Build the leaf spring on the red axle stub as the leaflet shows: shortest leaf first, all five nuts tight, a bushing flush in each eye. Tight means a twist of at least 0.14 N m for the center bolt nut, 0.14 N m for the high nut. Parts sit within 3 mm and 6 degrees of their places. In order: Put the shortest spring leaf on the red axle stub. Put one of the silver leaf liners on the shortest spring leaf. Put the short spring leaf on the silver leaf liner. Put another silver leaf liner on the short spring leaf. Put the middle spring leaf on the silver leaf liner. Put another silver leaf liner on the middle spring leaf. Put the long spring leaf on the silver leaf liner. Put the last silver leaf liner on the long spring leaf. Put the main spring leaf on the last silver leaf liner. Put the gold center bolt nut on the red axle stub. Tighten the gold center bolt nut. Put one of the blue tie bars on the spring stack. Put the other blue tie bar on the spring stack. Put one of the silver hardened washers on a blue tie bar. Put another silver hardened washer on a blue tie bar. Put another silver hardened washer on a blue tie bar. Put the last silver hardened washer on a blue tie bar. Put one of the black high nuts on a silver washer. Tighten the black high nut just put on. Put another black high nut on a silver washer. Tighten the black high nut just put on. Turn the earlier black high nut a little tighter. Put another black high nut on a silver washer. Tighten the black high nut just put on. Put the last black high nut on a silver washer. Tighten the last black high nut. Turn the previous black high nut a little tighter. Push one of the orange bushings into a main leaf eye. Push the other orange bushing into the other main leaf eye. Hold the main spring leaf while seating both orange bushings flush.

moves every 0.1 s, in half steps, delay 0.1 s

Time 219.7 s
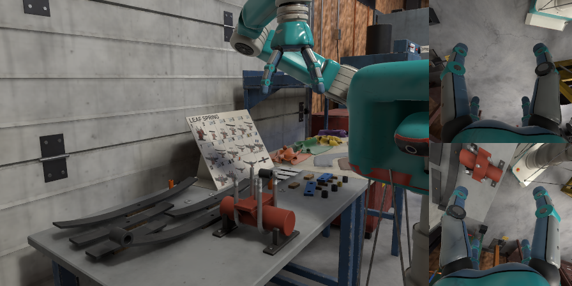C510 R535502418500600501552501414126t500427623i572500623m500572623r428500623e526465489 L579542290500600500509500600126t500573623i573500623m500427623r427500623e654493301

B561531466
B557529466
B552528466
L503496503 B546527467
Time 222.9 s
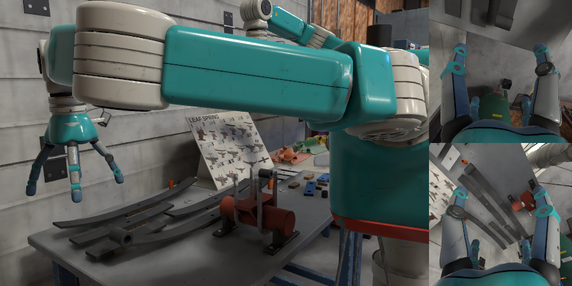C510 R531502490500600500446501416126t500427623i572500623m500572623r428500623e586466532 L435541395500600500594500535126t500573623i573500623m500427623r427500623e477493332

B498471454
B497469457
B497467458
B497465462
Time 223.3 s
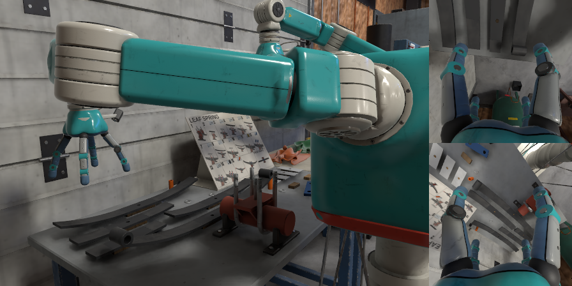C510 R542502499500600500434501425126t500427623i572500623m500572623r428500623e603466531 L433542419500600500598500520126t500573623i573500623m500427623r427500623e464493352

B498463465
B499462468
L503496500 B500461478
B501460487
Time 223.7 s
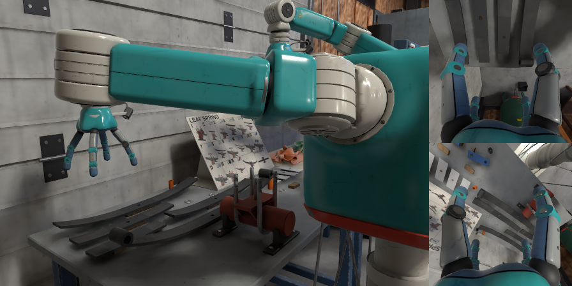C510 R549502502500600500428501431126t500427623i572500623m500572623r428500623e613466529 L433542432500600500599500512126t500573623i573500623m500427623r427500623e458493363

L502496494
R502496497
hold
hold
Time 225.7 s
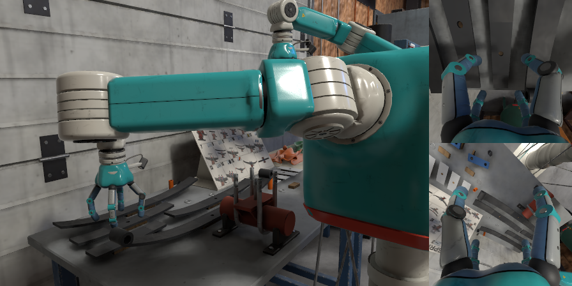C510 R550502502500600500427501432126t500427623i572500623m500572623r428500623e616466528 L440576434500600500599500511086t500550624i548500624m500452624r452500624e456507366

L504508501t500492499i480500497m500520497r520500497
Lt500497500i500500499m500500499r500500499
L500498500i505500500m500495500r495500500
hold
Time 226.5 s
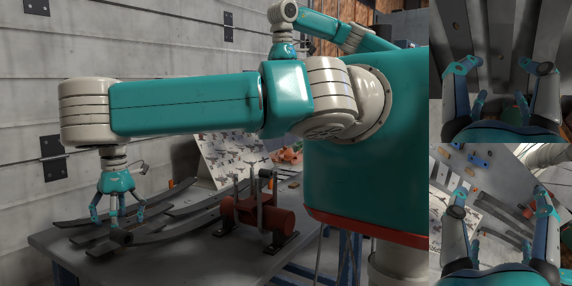C510 R551502502500600500426501432126t500427623i572500623m500572623r428500623e616466528 L440577435500600500599500511080t500547623i546500623m500454623r454500623e456508366

L501514496500502500500
L499534492
L498546493
L500546497
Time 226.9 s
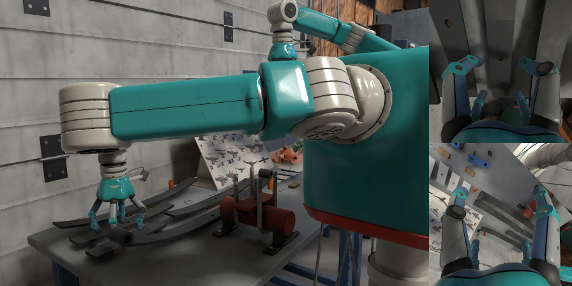C510 R551502502500600501426501432126t500427623i572500623m500572623r428500623e616466528 L440583434500600500599500511080t500547623i546500623m500454623r454500623e457510366

L501534498
L501520498
L501508498
hold
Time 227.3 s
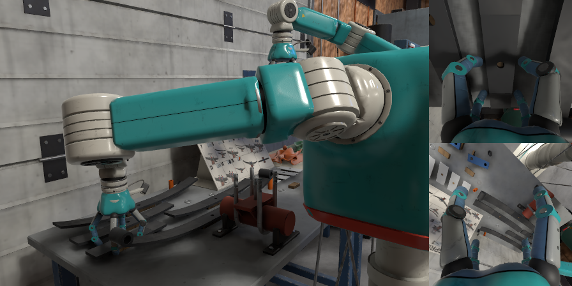C510 R551502502500600500426501432126t500427623i572500623m500572623r428500623e616466528 L439590434500600500599500511080t500547623i546500623m500454623r454500623e457514367

hold
L503498500
L501500498
L501504498
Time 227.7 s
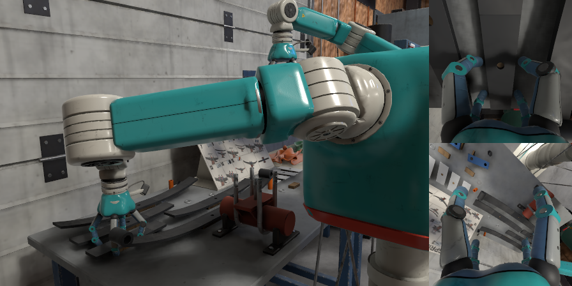C510 R551502502500600500426501432126t500427623i572500623m500572623r428500623e616466528 L440591434500600500599500511080t500547623i546500623m500454623r454500623e457515367

L501506498
L501506498
L501506498
L501496498
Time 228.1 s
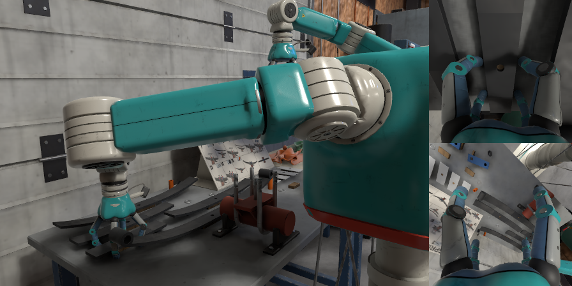C510 R551502502500600501426501432126t500427623i572500623m500572623r428500623e616466528 L440592434500600500599500511080t500547623i546500623m500454623r454500623e457516367

L501496498
hold
hold
hold
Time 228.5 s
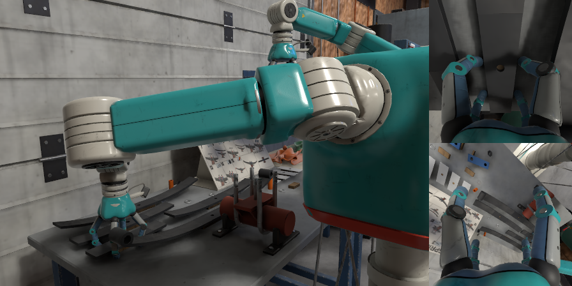C510 R551502502500600500426501432126t500427623i572500623m500572623r428500623e616466528 L440592434500600500599500511080t500547623i546500623m500453623r453500623e457516367

R501498498
L500494500
L500486500
R501496498 L501480498
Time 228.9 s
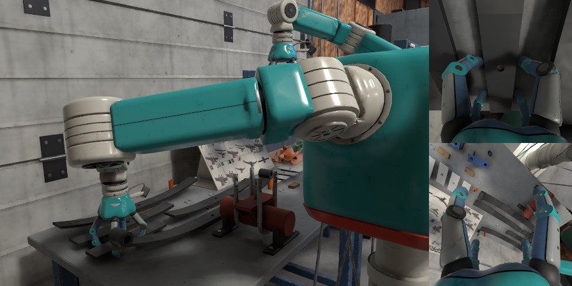C510 R551502502500600500426501432126t500427623i572500623m500572623r428500623e616466528 L440592434500600500599500510080t500547623i546500623m500453623r453500623e457516367

hold
hold
L501496498
hold
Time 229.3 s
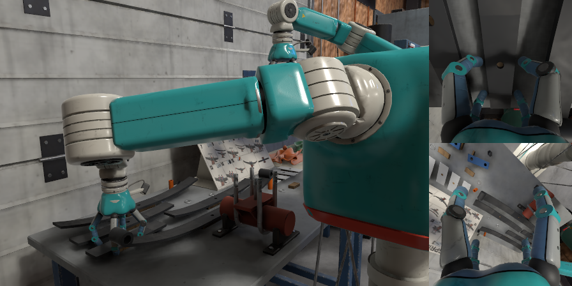C510 R551502502500600500426501432126t500427623i572500623m500572623r428500623e616466528 L440590434500600500599500510080t500547623i546500623m500453623r453500623e457514367

Lt500495500i495500500m500505500r505500500
hold
Lt500495500i495500500m500505500r505500500
Lt500495500i495500500m500505500r505500500
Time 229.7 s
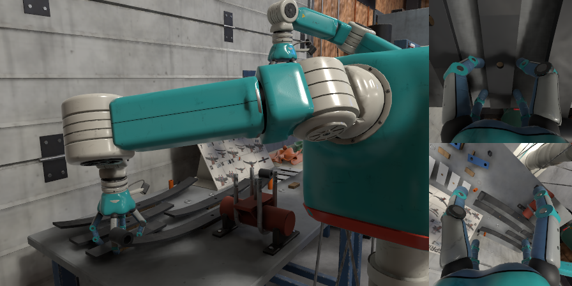C510 R551502502500600500426501432126t500427623i572500623m500572623r428500623e616466528 L440590434500600500599500510072t500542623i543500623m500457623r457500623e457514367

Lt500495500i495500500m500505500r505500500
Lt500495500i495500500m500505500r505500500
Lt500498500i500500499m500501500r505500500
Lt500494499i492500499m500508499r507500499
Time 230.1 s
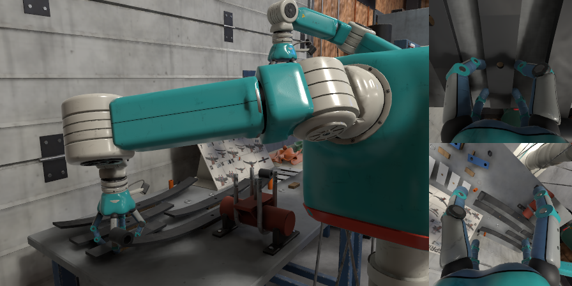C510 R551502502500600500426501432126t500427623i572500623m500572623r428500623e616466528 L440590434500600500599500510064t500538624i539500623m500461623r461500623e457514367

Lt500484495i477500494m500522494r521500494
Lt500475491i465500487m500535487r533500487
Lt500474490i463500484m500536484r535500485
hold
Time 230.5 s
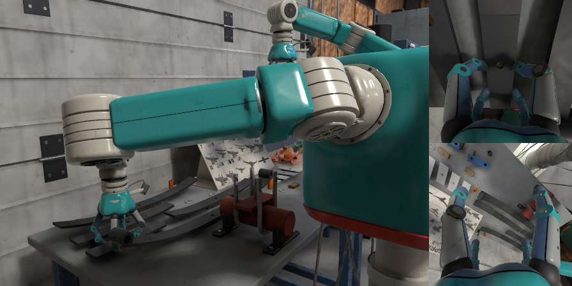C510 R551502502500600500426501432126t500427623i572500623m500572623r428500623e616466528 L440590434500600500599500510059t500535623i537500623m500463623r464500623e457514367

Li465500485m500535485
hold
hold
L503470500
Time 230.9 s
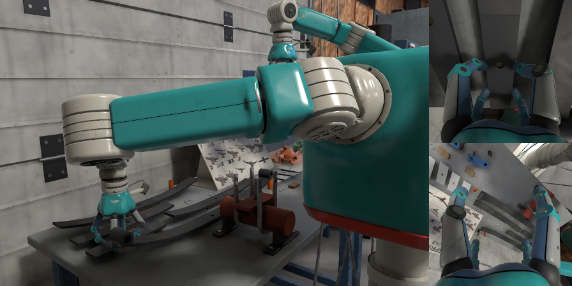C510 R551502502500600500426501432126t500427623i572500623m500572623r428500623e616466528 L440590434500600500599500510058t500535623i537500623m500464623r464500623e457515367

L506442499
L516408502
L535388503
L564390507
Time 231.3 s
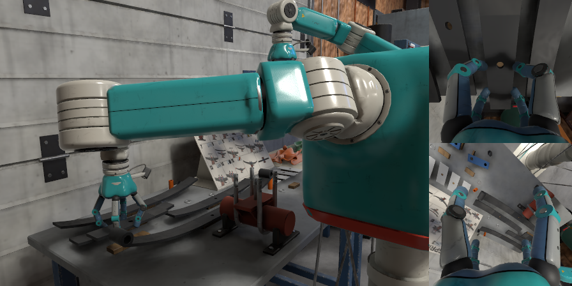C510 R551502502500600500426501432126t500427623i572500623m500572623r428500623e616466528 L442576434500600500599500511058t500535623i537500623m500464623r465500623e456509365

L588410508
L606426511
L613438511501500498500
L619442510
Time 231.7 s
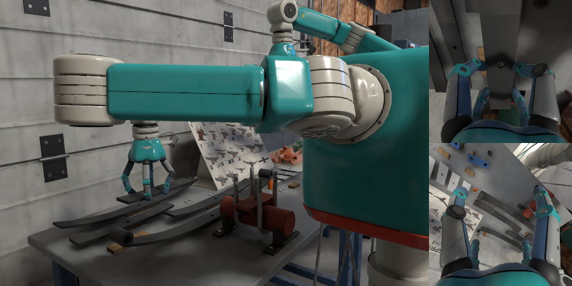C510 R551502502500600500426501432126t500427623i572500623m500572623r428500623e616466528 L462559436500600500599500510058t500535623i537500623m500464623r465500623e457501364

L619442510
L621446511e503476550
L622454510500502497500e506474559
L623472511
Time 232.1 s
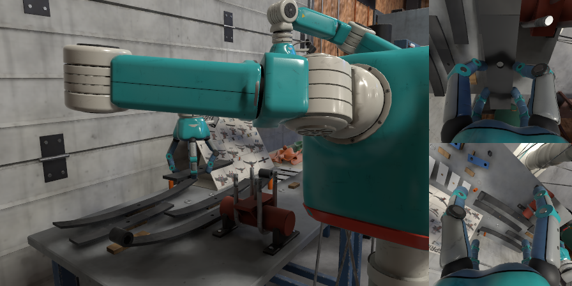C510 R551502502500600501426501432126t500427623i572500623m500572623r428500623e616466528 L492547439500600500600500510058t500535623i537500623m500464623r465500623e457494376

L619488510
L606496508
L587502507
L559502504
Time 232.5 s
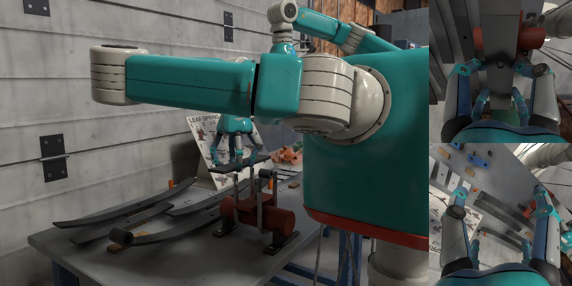C510 R551502502500600500426501432126t500427623i572500623m500572623r428500623e616466528 L512547441500600500600500510058t500535623i537500623m500464623r465500623e460494389

L536500502
hold
hold
L501494498
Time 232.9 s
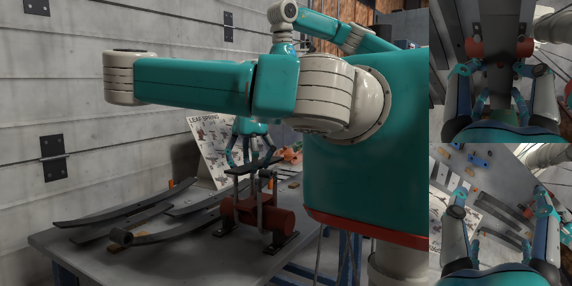C510 R551502502500600500426501432126t500427623i572500623m500572623r428500623e616466528 L519548442500600500600500510058t500535623i537500623m500464623r465500623e462495397

hold
hold
L501494498503500500500
hold
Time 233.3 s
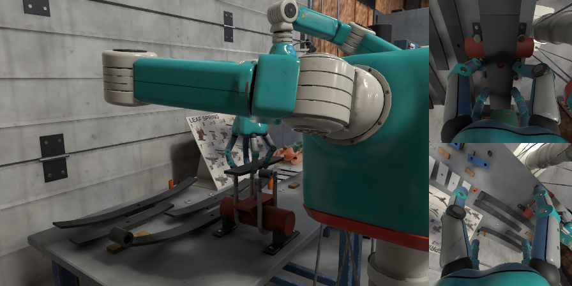C510 R551502502500600500426501432126t500427623i572500623m500572623r428500623e616466528 L519548442501600500600499510058t500535623i536500623m500464623r465500623e462495397

hold
hold
L498502499502500497500
L495512496502500494500
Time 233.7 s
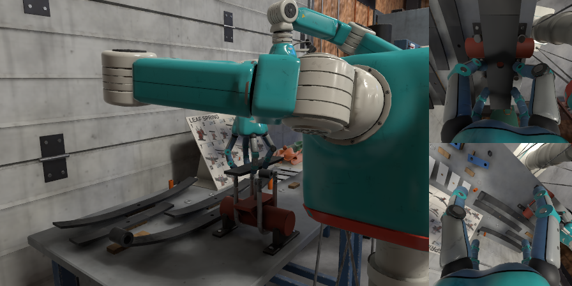C510 R551502502500600500426501432126t500427623i572500623m500572623r428500623e616466528 L519548442501600501600499510058t500535623i536500623m500464623r465500623e462495397

L496518495
L500516497
L503510500t500476491m501534485
L503506500m501534485
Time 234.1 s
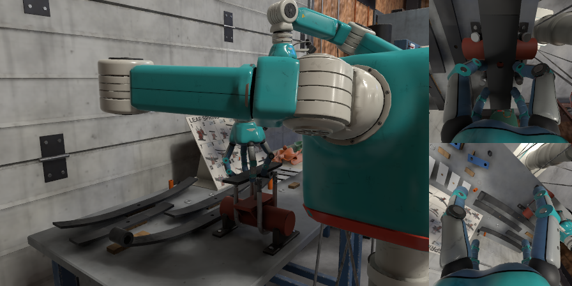C510 R551502502500600500426501432126t500427623i572500623m500572623r428500623e616466528 L518553442503600501599497510058t500535623i536500623m500464623r465500623e461499395

Lm501534485
Lm501534485
Lm501534485
Lm501534485
L501494498m501534485
L501496498m501534485
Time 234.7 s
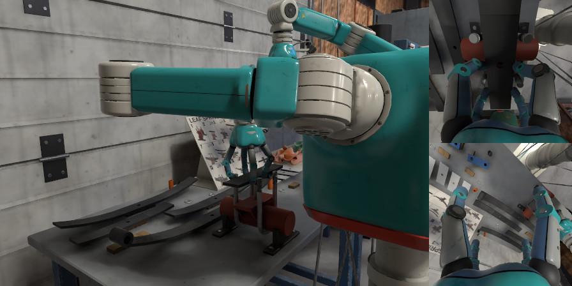C510 R551502502500600500426501432126t500427623i572500623m500572623r428500623e616466528 L518554442503600501599497510058t500535623i536500623m500464623r465500623e461500395

L501498498m501534485
L501500498m502534485
L501500498m502534485
L501500498m502534485
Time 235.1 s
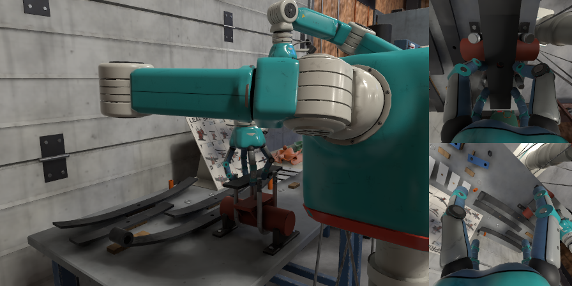C510 R551502502500600500426501432126t500427623i572500623m500572623r428500623e616466528 L518555442503600501599497510058t500535623i536500623m500464623r465500623e461500395

L501502498m502534485
L501504498m502534485
L500502500m502534485
R501496498 Lm502534485
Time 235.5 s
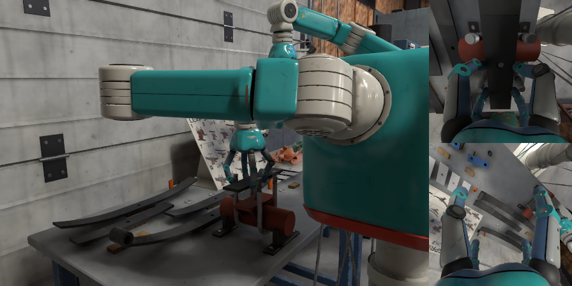C510 R551502502500600500426501432126t500427623i572500623m500572623r428500623e616466528 L518557442503600501599497509058t500535623i536500623m500464623r465500623e461501395

Lm502534485
Lm502534485
Lm502534485
L500496500m502534485
L500506500m502534485
L500518500m502534485
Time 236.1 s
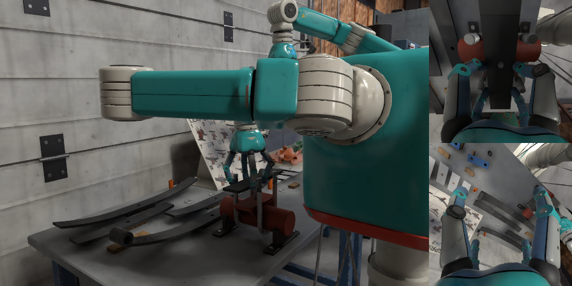C510 R551502502500600501426501432126t500427623i572500623m500572623r428500623e616466528 L518558442503600501600497509058t500535623i536500623m500464623r465500623e461502395

L500526500m502534485
L500528500m502534485
L503524500m502534485
L503518500m502534485
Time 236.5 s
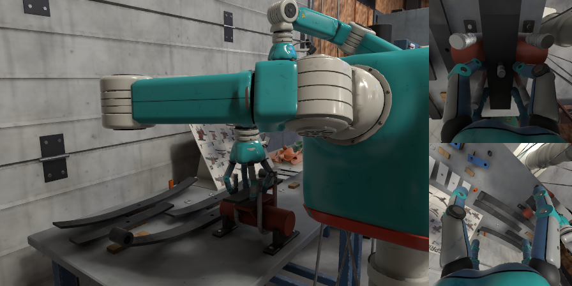C510 R551502502500600501426501432126t500427623i572500623m500572623r428500623e616466528 L518565442503600501600497509058t500535623i536500623m500464622r465500623e461506395

L501512498m502534485
L500506500m502534485
Lm502534485
Lm502534485
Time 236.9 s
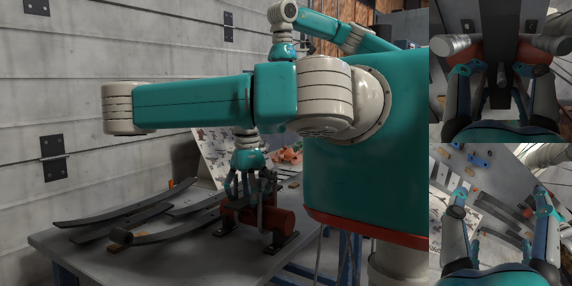C510 R551502502500600501426501432126t500427623i572500623m500572623r428500623e616466528 L518568442503600501599497509058t500535623i536500623m500464622r465500623e461509395

Lm502534485
Lm502534485
Rt500504500i496500500m500496500r504500500 L501496498t500482494i473500490m502527490r526500490
Rt500512500i488500500m500488500r512500500 Lt500494499i490500498m501510498r510500498
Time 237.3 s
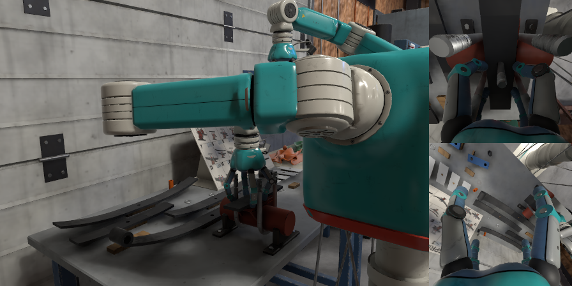C510 R551502502500600501426501432126t500428623i572500623m500572623r428500623e616466528 L518568442503600501600497509058t500535623i536500623m500464622r464500623e461509395

Rt500512500 Lt500501500i501500500m500499500r499500500
Rt500510499i490500499m500490499r510500499 Lt500502500i502500500m500498500r498500500
Rt500506499i490500499m500490499r510500499 Lt500503500i503500500m500497500r498500500
Rt500505500i489500500m500489500r511500500 Lt500503500i503500500m500496500r497500500
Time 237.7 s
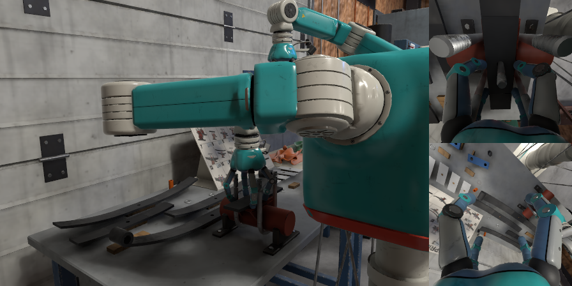C510 R551502502500600500426501432104t500442623i558500623m500559623r441500623e616466528 L518568442503600501599497510064t500538623i539500623m500461623r461500623e461509395

Rt500505500i488500500m500488500r512500500 Lt500506500i506500500m500493500r494500500
Rt500506500i494500500m500494500r506500500 Li505500500r493500500
Rt500507500i495500500m500495500r505500500 Lm500497500r496500500
Ri499500500m500499500r501500500
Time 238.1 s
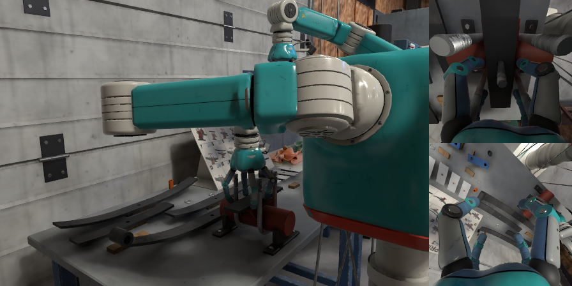C510 R551502502500600500426501432086t500448623i547500623m500547623r453500623e616466528 L518568442503600502599497510075t500544623i544500623m500455623r456500623e461509395

Ri488500499m500488499r512500499
Rt500500501i499500500m500499500r501500500
Rt500503500i495500500m500495500r505500500
Ri504500501m500504501r496500501
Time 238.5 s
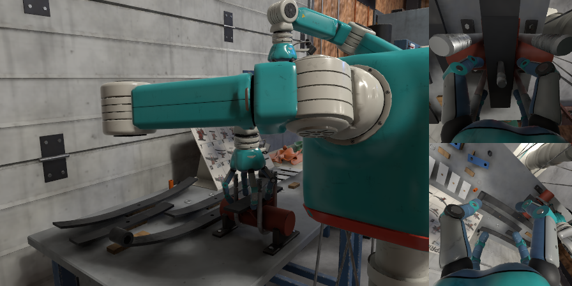C510 R551502502500600500426501432077t500452624i542500623m500542623r458500623e616466528 L518568442503600502599496510076t500544623i545500623m500455623r455500623e461509395

R502500501i503500500m500503500r497500500 L500492500
R499514512500504500500e508498503 L500472500
R497534528500508500500e514500505 L500448500
R496560546500514500500e515518513 L496418499
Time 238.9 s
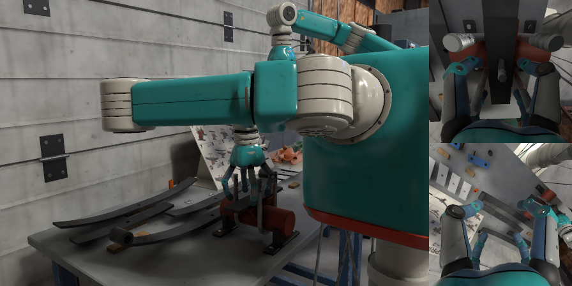C510 R550505504500600500425501434077t500455623i545500623m500545623r455500623e617466528 L518564442503600502599496510076t500544623i545500623m500455623r455500623e461507395

R494580562500518500500 L483402503
R494588570500520500500 L443420510
R492590571502522501500 L404452519499500502500
R491590570502522501500 L386482520e487488446
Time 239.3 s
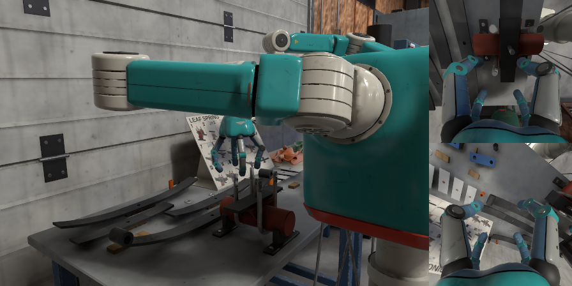C510 R548526520501600500415501447077t500455623i545500623m500545623r455500623e619475533 L506547444503600501599497510076t500544623i545500623m500455623r455500623e459496387

R492590571500520500500 L385506522
R494592572500520500500 L387526522
R492590571502520501500 L391542520500502503500
R492590571502522501500 L394550519
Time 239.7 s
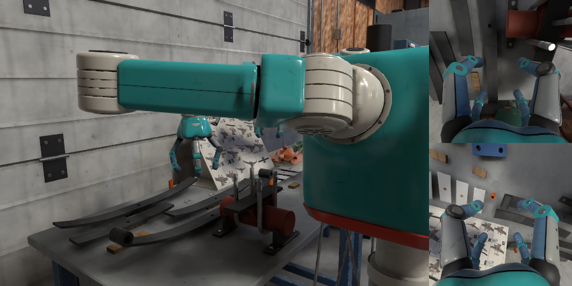C510 R546547537501600500408501461077t500455623i545500623m500545623r455500623e618487536 L480552449503600501600497509076t500544623i545500623m500455623r455500623e457499380

R494590570502522501500 L397552519500500503500
R494590570502520501500 L397552519
R493588567500520500500 L396552520500500503500
R493576560500518500500 L397554519
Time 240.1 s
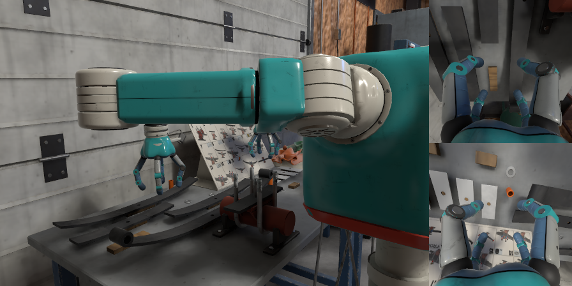C510 R545565551501600500403501474077t500455623i545500623m500545623r455500623e615496537 L460563453502600500600498509076t500544623i545500623m500455623r455500623e457504380

R496562549502514501500 L400552518500500503500
R498542533502510501500 L412544515
R500524517502506501500 L429536512500500503500
R500508507 L451524509
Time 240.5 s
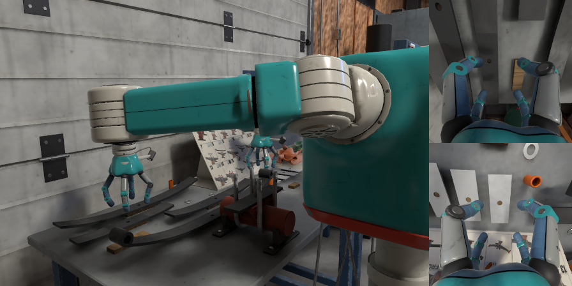C510 R543578560500600500401500484077t500455623i545500623m500545623r455500623e609506535 L439574457501600500600499509076t500544623i545500623m500455623r455500623e459510387

L471512506
L488504503
hold
hold
